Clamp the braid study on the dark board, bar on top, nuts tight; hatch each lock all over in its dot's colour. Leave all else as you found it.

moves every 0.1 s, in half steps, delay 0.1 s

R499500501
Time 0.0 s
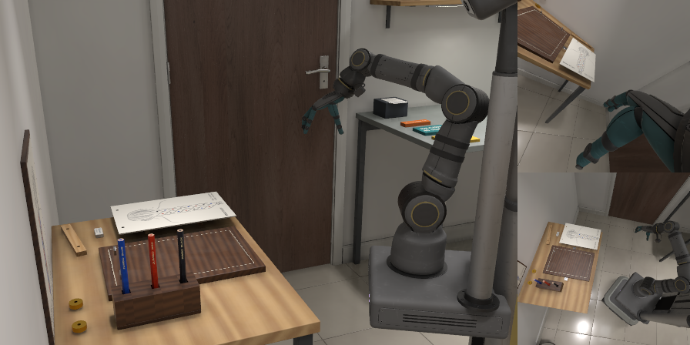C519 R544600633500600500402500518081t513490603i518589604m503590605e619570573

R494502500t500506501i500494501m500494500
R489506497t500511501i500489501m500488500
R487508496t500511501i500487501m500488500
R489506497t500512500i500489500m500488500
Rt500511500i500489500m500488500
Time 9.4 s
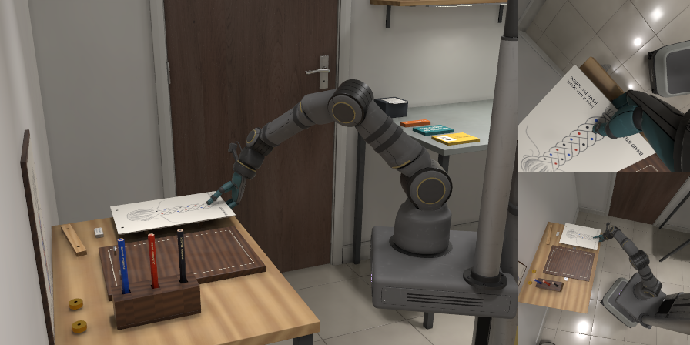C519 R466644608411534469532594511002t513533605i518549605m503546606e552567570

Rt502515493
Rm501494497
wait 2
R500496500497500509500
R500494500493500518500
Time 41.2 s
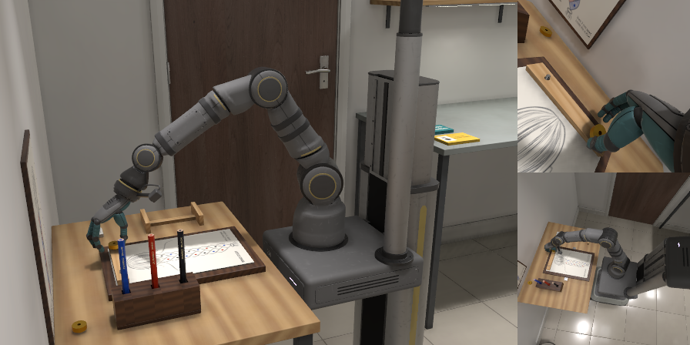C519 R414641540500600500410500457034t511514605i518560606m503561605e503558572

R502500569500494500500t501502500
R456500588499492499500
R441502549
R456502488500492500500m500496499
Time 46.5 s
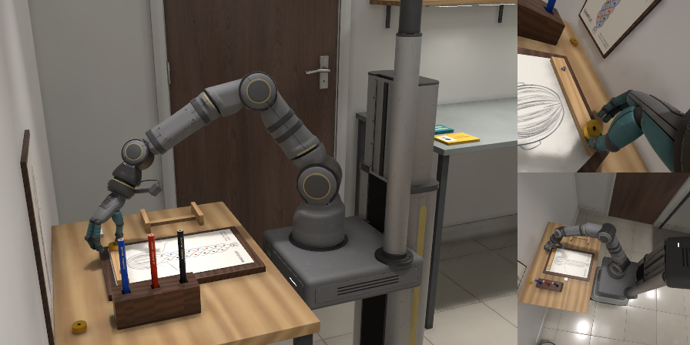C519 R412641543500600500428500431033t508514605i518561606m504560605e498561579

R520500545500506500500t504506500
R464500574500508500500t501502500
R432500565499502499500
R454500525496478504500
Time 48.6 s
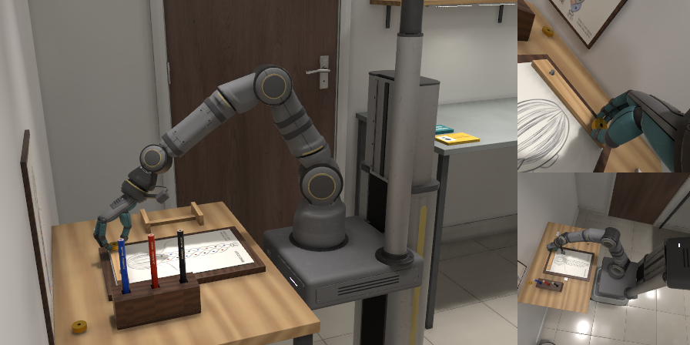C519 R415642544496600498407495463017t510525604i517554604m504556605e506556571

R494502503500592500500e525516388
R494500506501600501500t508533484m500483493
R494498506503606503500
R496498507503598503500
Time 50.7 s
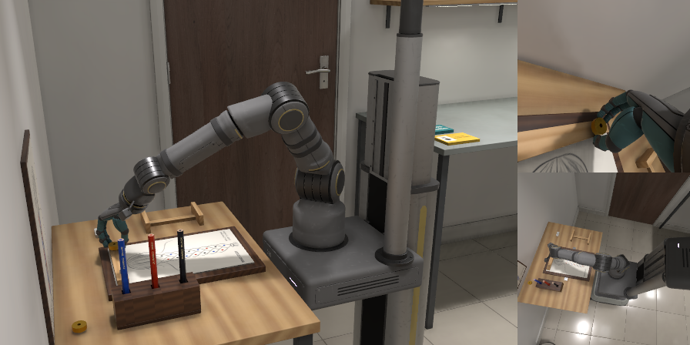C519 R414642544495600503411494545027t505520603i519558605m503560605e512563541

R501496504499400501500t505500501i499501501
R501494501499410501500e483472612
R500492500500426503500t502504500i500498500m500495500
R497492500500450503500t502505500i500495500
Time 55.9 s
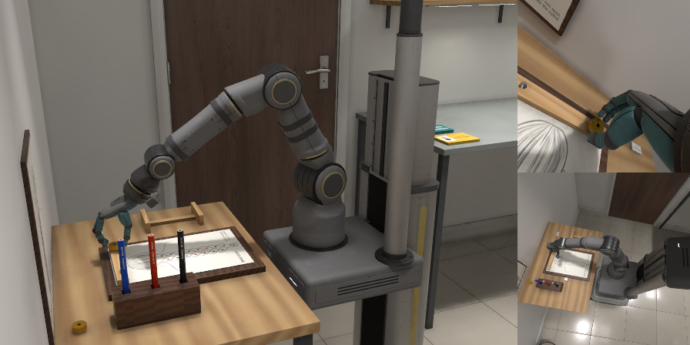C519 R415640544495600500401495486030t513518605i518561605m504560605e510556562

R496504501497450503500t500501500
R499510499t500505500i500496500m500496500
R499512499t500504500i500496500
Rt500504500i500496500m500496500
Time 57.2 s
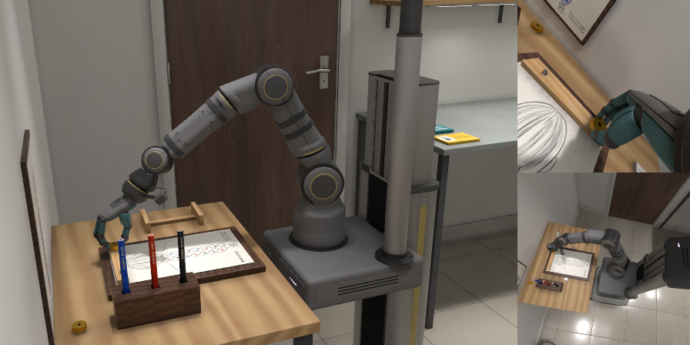C519 R415641544495600499406495468018t511524604i518555605m504554604e506556571

R499502499500584500500t506529487i499480492m500491496
R499500501499590501500t509532485i499479491m501489495
R497500503501598501500t512533485i500478491m501488495
R496498504503604503500t515532485
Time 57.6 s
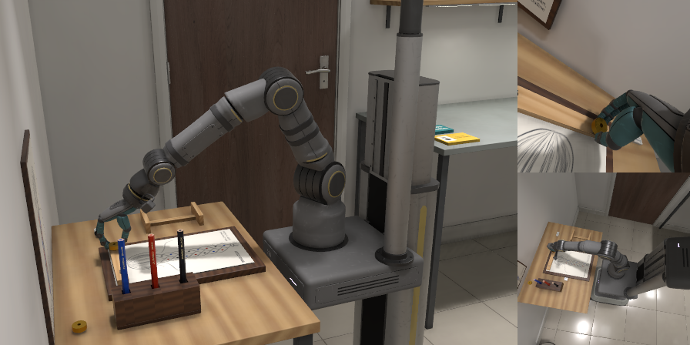C519 R415642543495600500401495511017t504525603i514555605m504555605e510557556

R497496506503610503500t516533484
R496494493501600504500t515530485i504478490m500492497
R496496490501572504500m500496499
R493496485500538503500t511525487i503482491m500499499
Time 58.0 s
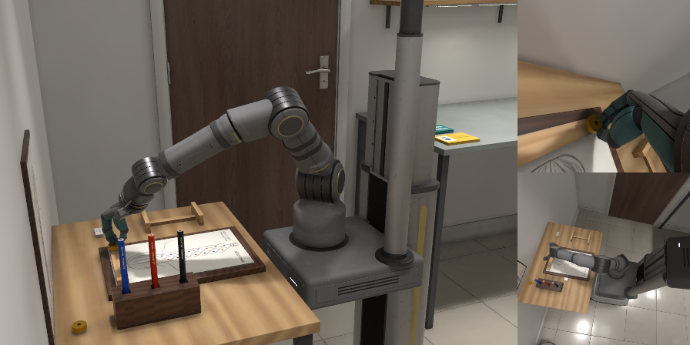C519 R415642546496600504422495563003t505532601i515550604m504545601e511565538

Rt511527486i501478490m500496499
hold
hold
R497494483t510516491i502479490m501490496
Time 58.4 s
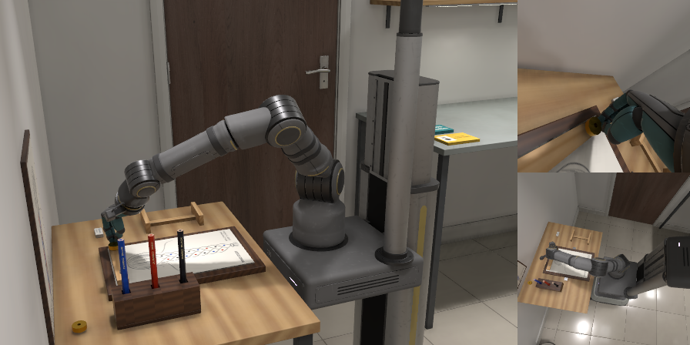C519 R414642547496600505430494571000t507545596i515547604m503549604e510569534

R500490483t508508496i502483492m501491496
R501486484t505490505i501496498m500501499
R500480486500496500500t502474509i502509501m500510500
R501468487500488500500t502471508i503512501m500511500
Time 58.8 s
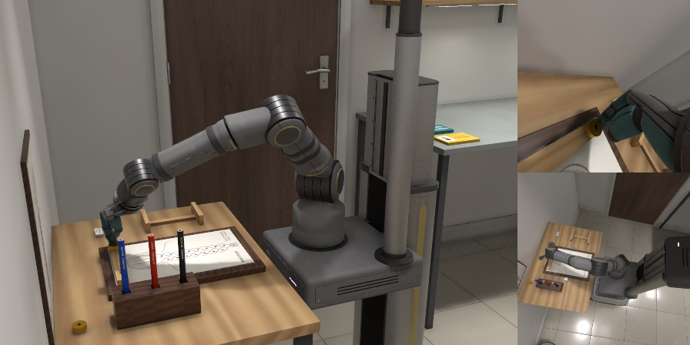C519 R414640545496600505430494571000t510544597i515551605m504551605e510569535

R503458489503478497500t501485505i502505501m500501501
R508458469504456496500t502490501i501504500m500502500
R515466442507432496500t502492501i501505500m500505500
R523480411510408496500
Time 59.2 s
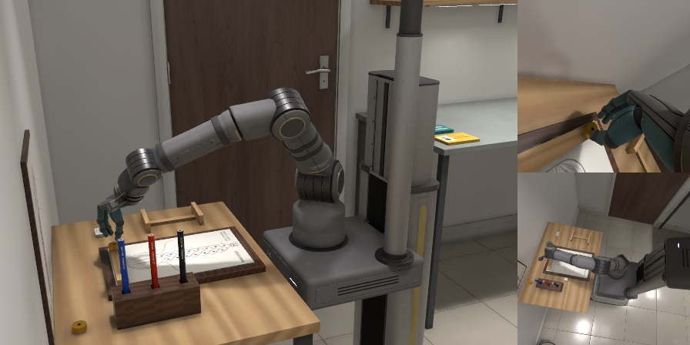C519 R415634542496600506420494560024t512521604i517558605m504558605e512566537

R524490389511392494500t500495500
R522496377513384496500
R517498371513380498500
R510498367511380500500
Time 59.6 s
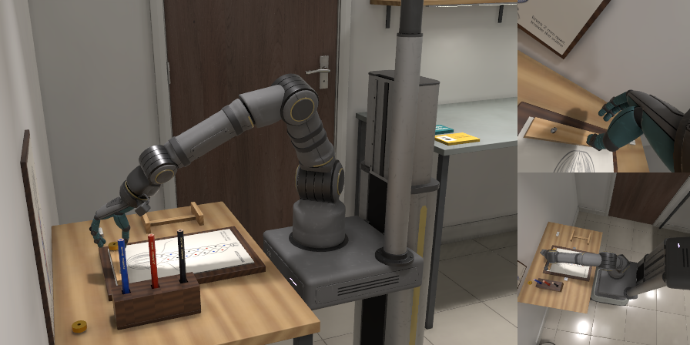C519 R418633525495599509400494507036t513515604i518563605m504564605e517559544

R504498364513378501500
R495498361513380501500
R488498360513378504500
R480498357510380504500
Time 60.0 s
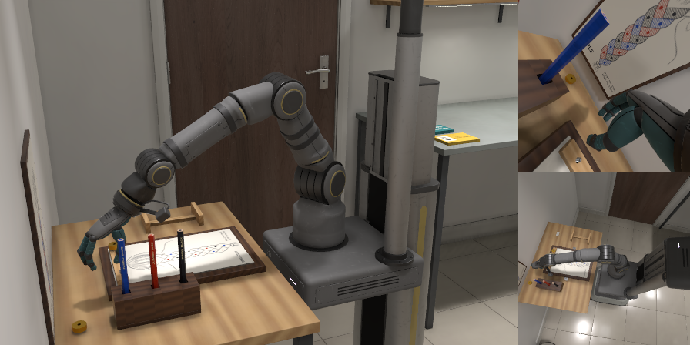C519 R419633503487598512418496444036t513515604i518563605m504564605e511559550

R473502362509382506500
R472518380506394506500
R475536406504410504500
R482550441500436503500
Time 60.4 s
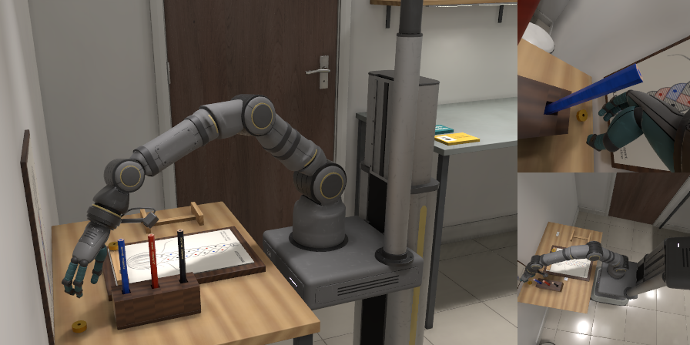C519 R415634482478597508466500406036t513515604i518563605m504564605e494569551

R490552470499460501500
R494538492
R499522499500492500500
hold
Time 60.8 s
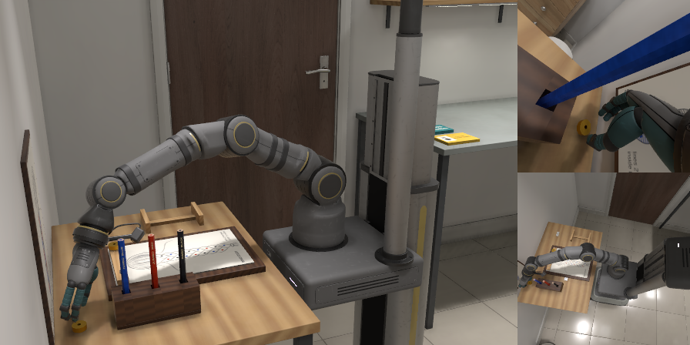C519 R414641476476597503489500401036t513515604i518563605m504564605e485581550

hold
hold
hold
R500514503
R500528503t500503500i500497500m500497500
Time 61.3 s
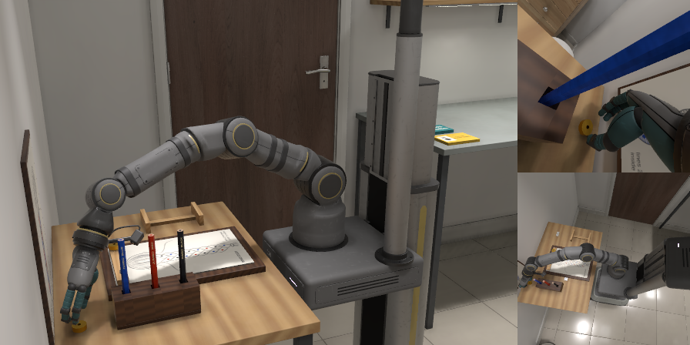C519 R414642476476597503490500401036t513515604i518563605m504564605e484581550

R500542503t500505500i500495500m500495500
R499542501t500505500i500495500m500495500
R500530500t500505500i500495500m500495500
R500516500t500504500i500495500m500495500
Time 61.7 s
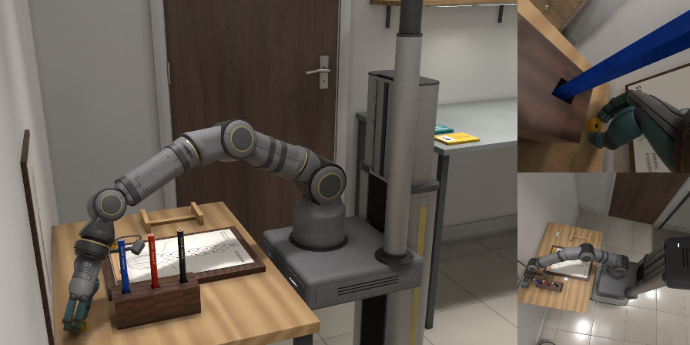C519 R414648476476597503490500401027t513520604i518559605m504559605e483583550

Rt500504500i500494500m500495500
Rt500499500i500499500m500495500
R500500503
Rt500505499i500496499m500499499
Rt501511498i500493498m500499499
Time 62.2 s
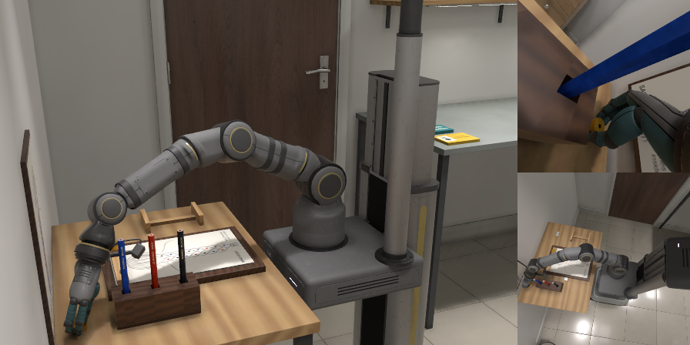C519 R414649476476597503490500401023t513520605i518556606m504554606e483584549

Rt501512498i500493498
Rm500498499
Ri499492498m500497499
hold
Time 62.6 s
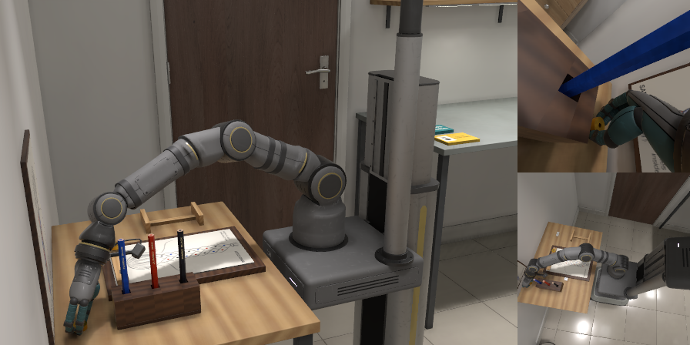C519 R414649476476597503490500401020t513522605i518555605m504554605e483583550

Rt501510497
hold
Rt501511497
R500498500
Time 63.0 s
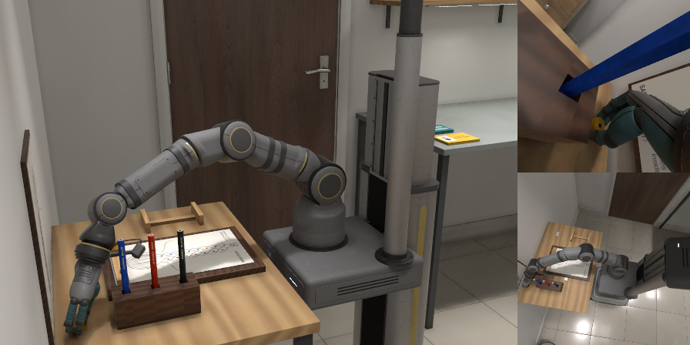C519 R414649476476597503490500401020t513522604i518555605m503554605e483583550

R500482500i500491498m500497499
R500464503
R503434514500496500500
R509418534499492499500
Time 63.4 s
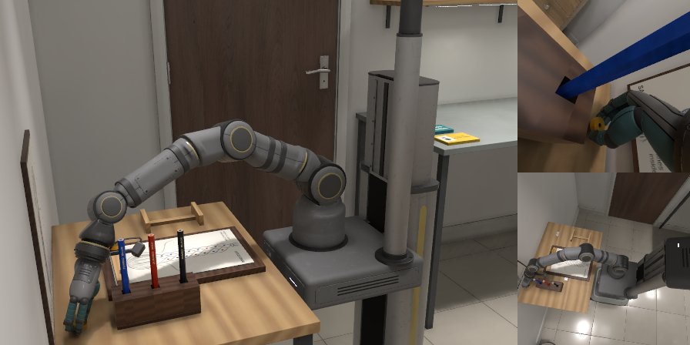C519 R414647476476597503490500401019t513522604i518555606m503554605e483583550

R521430576499486499500
R531456617499480496500
R540482648500474497500
R544496658500472494500
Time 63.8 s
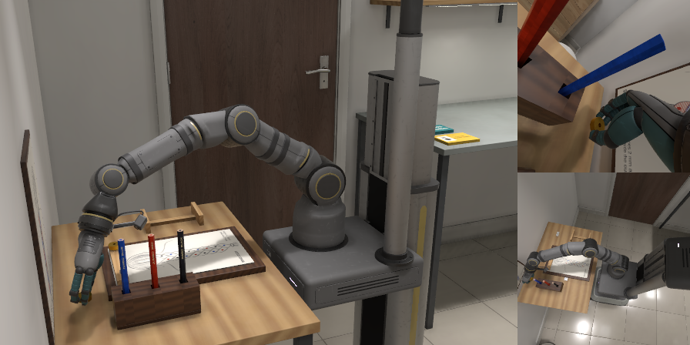C519 R416637485476597501495500400019t513522604i518555606m503554605e486575558

R543500651501474496500
R538502632501476496500
R528510597501482496500
R518518562500486497500
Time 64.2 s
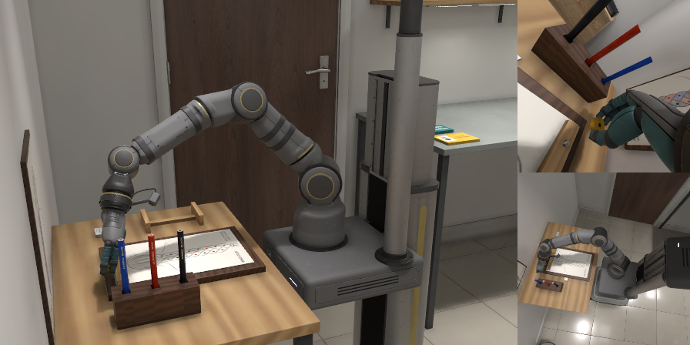C519 R423636508478598498510500400019t513522604i518555606m503554605e491566574

R509518531
hold
hold
hold
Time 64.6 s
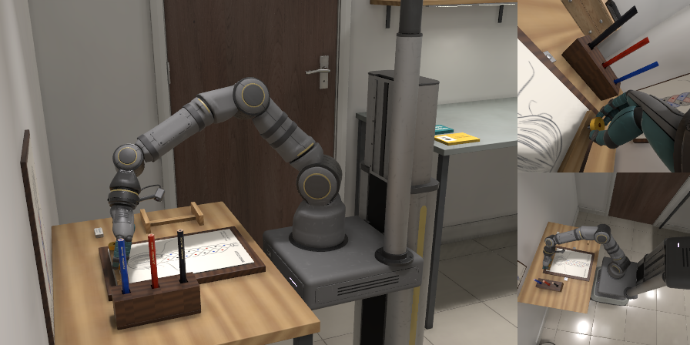C519 R425639516479598496516500401019t513522604i518555606m503554605e492566578

R499500501
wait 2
R497502500
R497504500
R497506500
R497506500501506499500
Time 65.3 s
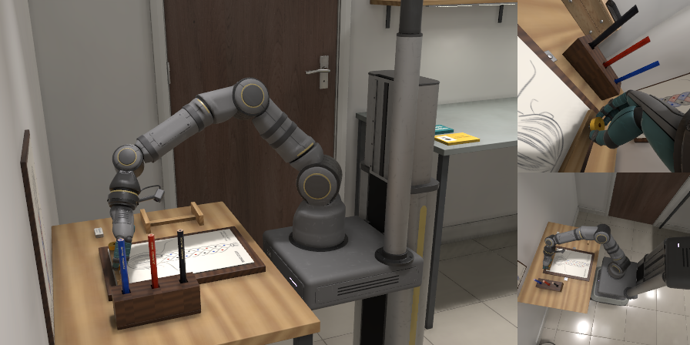C519 R425639516479598496516500401019t513522604i518555606m503554605e492566578

R499506501500514500500
R500506500500534500500
R500504500500558500500
R499502499500582500500
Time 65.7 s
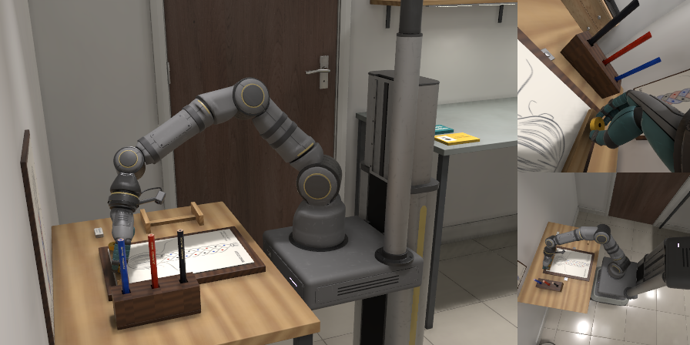C519 R425640516479598498509500400019t513522604i518555606m503554605e493565578

R499502499501600499500
R499502499500604500500
R499500499500602500500
R499500499500596500500t503511497i499491497
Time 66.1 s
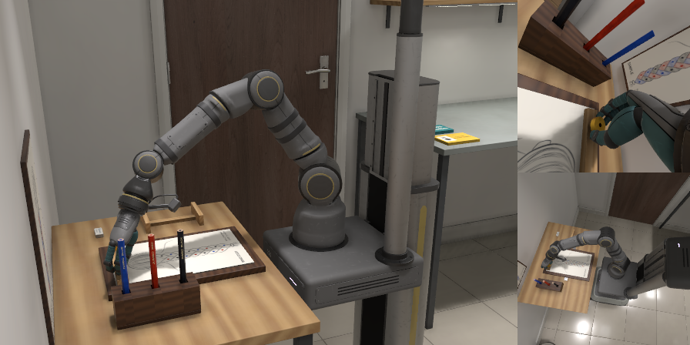C519 R425641516482598508462501408019t512523604i519555606m503554605e501559571

R497500500500594500500
R497500500501592501500
R497498500501592501500
R496498499503590503500
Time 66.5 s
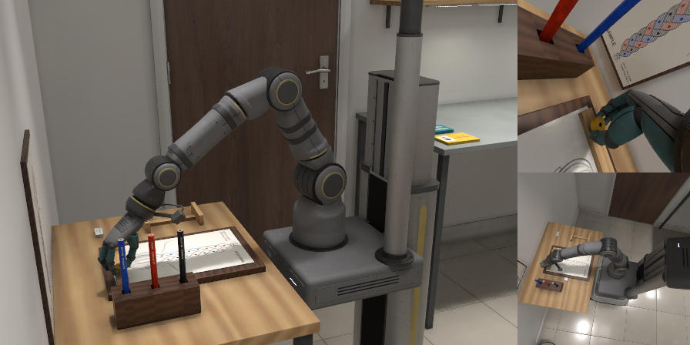C519 R425641516489598516421501439019t512523604i519555606m503554605e510557557

R497498500503576503500
R497498500503550503500
hold
hold
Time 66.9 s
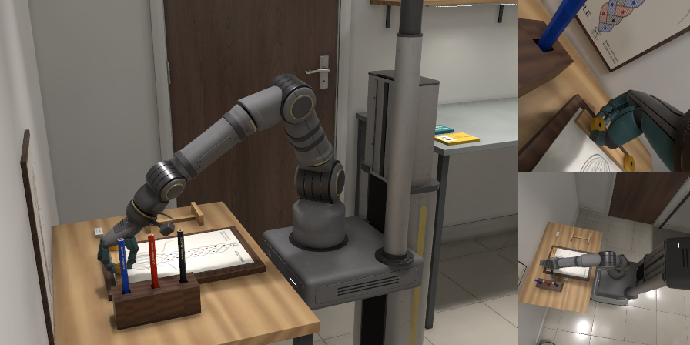C519 R424641516496598520403500478019t512523604i518555606m503554605e515560544

R499498501
hold
Rt503508498i499493498m500498499
R499498501t501503500i500497500m500499500
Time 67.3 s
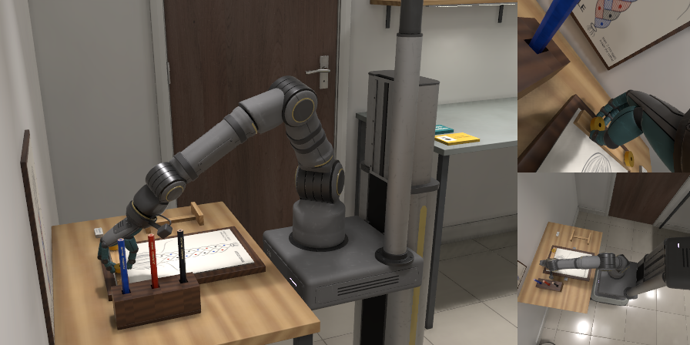C519 R424641516496598520402500481019t512523604i518555606m503554605e516560543

Rt500499500i500501500m500501500
R499498504493500499500i500501500m500502500
R497498511484500496500t500499500i500502500m500502500
R493498533472500495500t500498500i500503500m500503500
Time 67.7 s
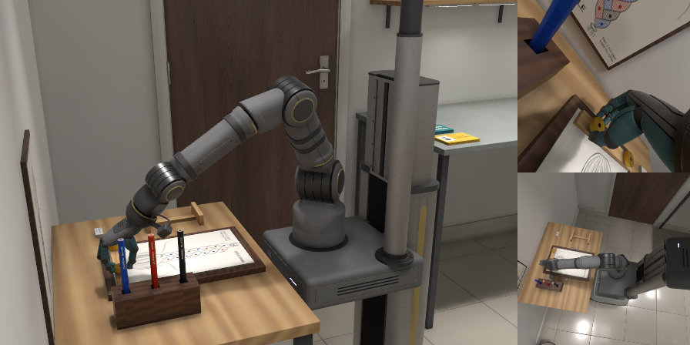C519 R424640516496598520402500481022t512521604i519556606m503555605e516560543

R488500547463500492500t500496500i500504500m500504500
R478498520469496495500t500497500
R476498473480492497500t500499500m500503500
R502498429492488500500
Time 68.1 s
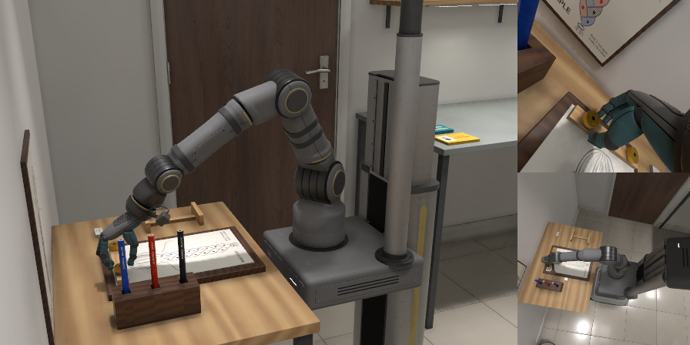C519 R423640520500600504402500481029t512518604i519560606m503559605e513557552

R533500420497486500500i499500500
R548498468497486500500t505504500
R537500533500486500500t505506500
R497500583500486500500t502502500
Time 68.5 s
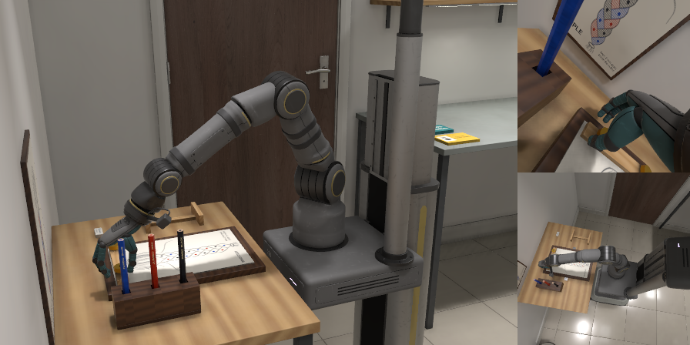C519 R425640510500600500404500474032t511516605i518561606m503560605e513558550

R461500585500486500500t500501500
R449502532501486499500
R466500466500486497500i499496499
R509500419500484500500i500499499
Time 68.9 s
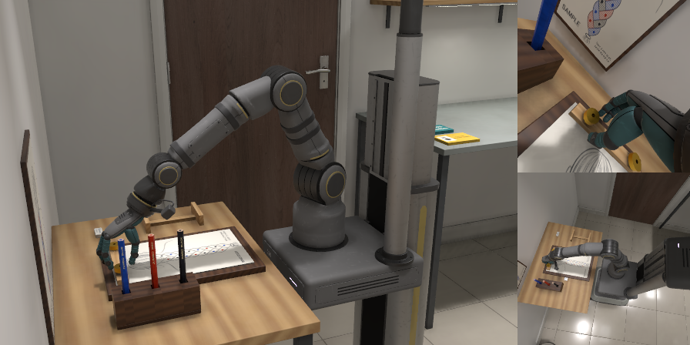C519 R423640521499600500406499466030t513518605i518561606m503561605e511556558

R547500420500486500500
R553498474499486501500t505503500
R532500539500486500500t505505500
R483500581499486499500
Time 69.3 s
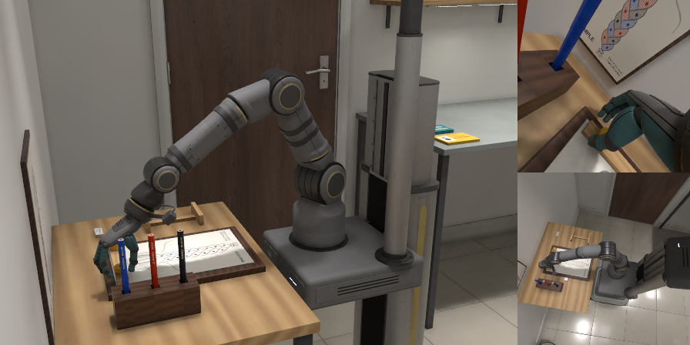C519 R426640510500600500409500459031t511517605i518560605m503561605e511557555

R447500577500484500500t500501500
R447500523500486500500
R471500464500486500500i499496500
R522500423500486500500
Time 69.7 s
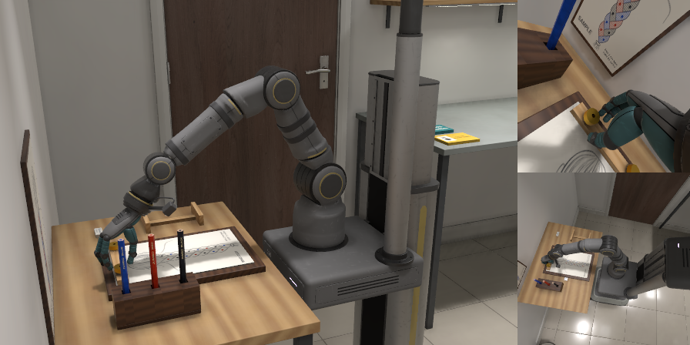C519 R422641521500600500413500451030t513518605i518562605m503561605e507557562

R559500429500486500500
R556498482499486499500t505503500
R526500542500486500500t505505500
R471500578499486499500t502501500
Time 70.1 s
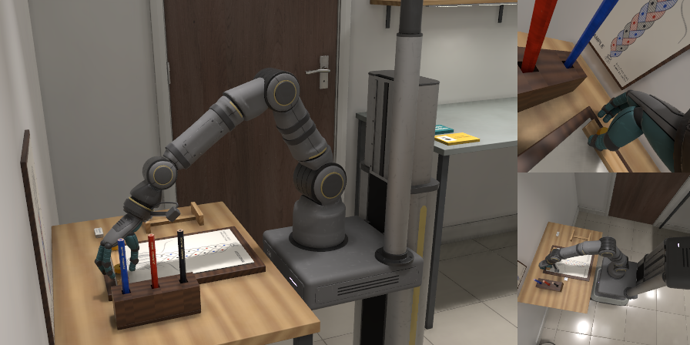C519 R427640511500600500417500445031t511517605i517560605m503561605e509557560

R436500569500486500500
R442500516499486499500t499500500
R477500458500486500500
R533500429500486500500
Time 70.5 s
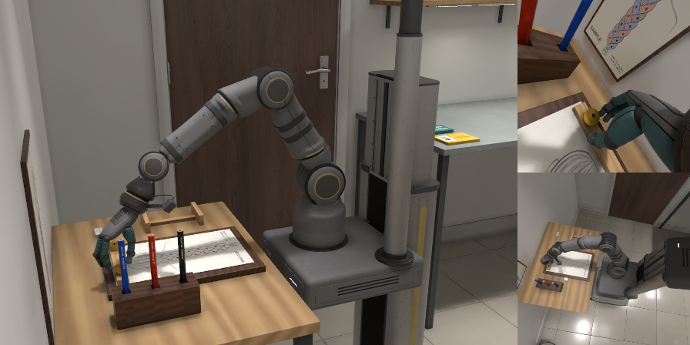C519 R421640520500600500421500438031t513518605i518561606m503561605e504558566

R569500438500486500500
R559500494500484500500t505504500
R519500546500486500500e514488528
R460500573500486500500e478508529
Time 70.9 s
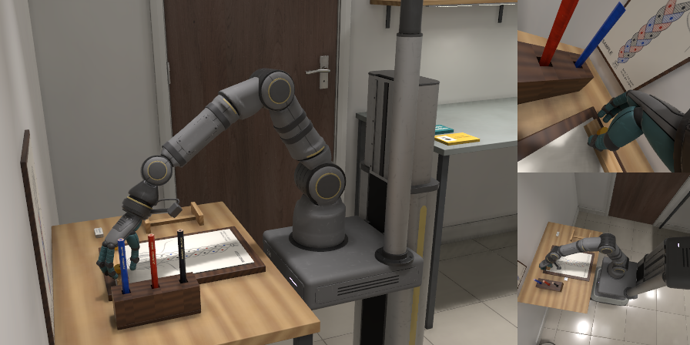C519 R428641511500600500427500432031t511516605i517560606m503561605e506557564

R426500556499486499500
R441502506500486500500
R484500456500486500500
R544500434500486500500
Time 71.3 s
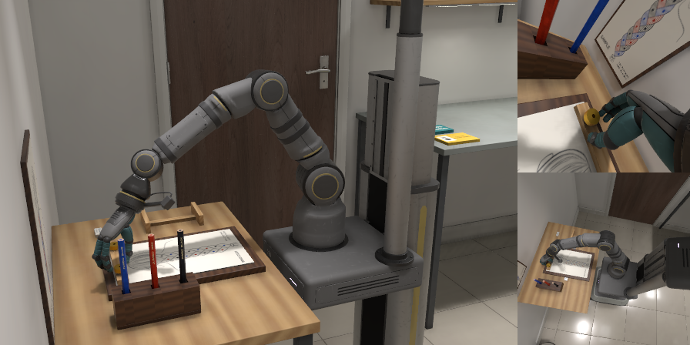C519 R421641520500600500432500427030t513518605i518561606m503561605e501559567

R579498451500486500500
R559500502499486499500
R513500549500486500500
R460500558500486500500
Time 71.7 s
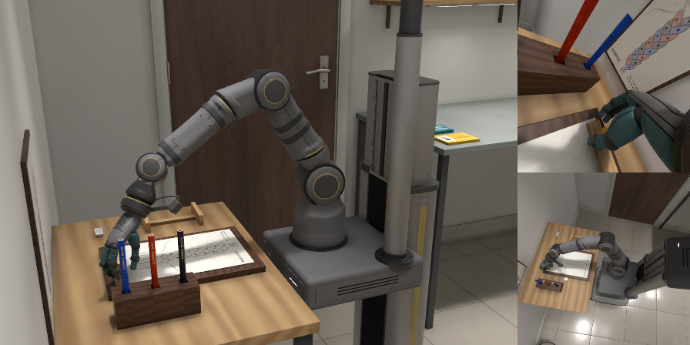C519 R429641512500600500438500421031t512517605i517560606m503561605e504558566

R433500538500486500500
R441502518500490500500
Rm500497499
Rm500499500
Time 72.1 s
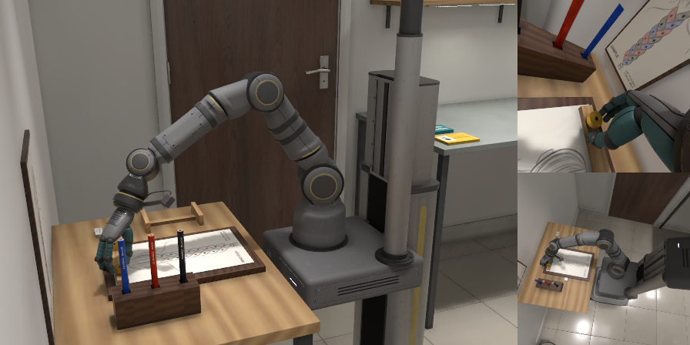C519 R422641519500600500444500417031t513518605i518561606m503561606e499560569

hold
R497498500
hold
hold
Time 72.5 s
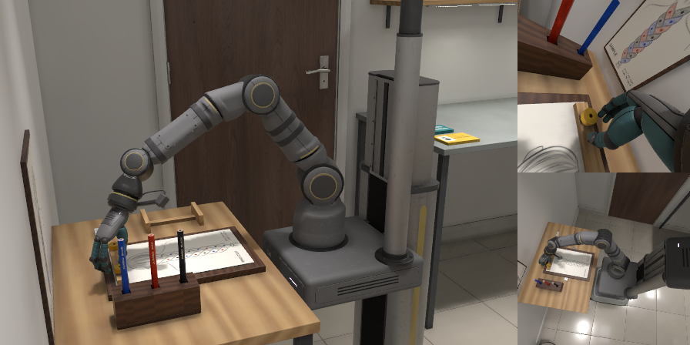C519 R420641519500600500445500416029t513518605i517560606m503560605e498561569

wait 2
R508500474500496500500
R522500452500492500500
R556500448500490500500
R577500469500490500500
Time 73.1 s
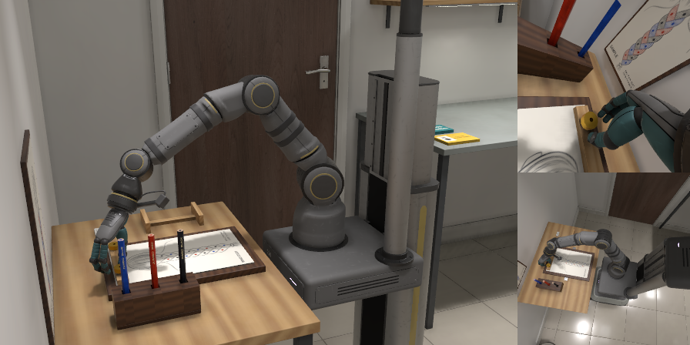C519 R421641516500600500446500416030t513518605i517560606m503560605e498561568

R555500512499488499500
R502500552500488500500
R440500559500488497500
R413500532500488500500
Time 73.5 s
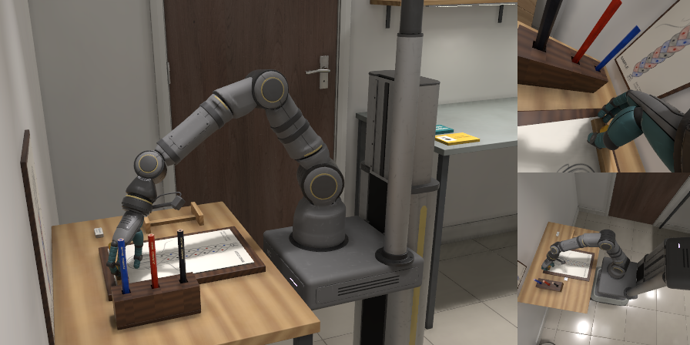C519 R429641515500600500452500412030t513518605i517560606m503560606e502559570

R442502491501490499500
R498500453500490500500
R560498450500490500500
R589498475500488500500
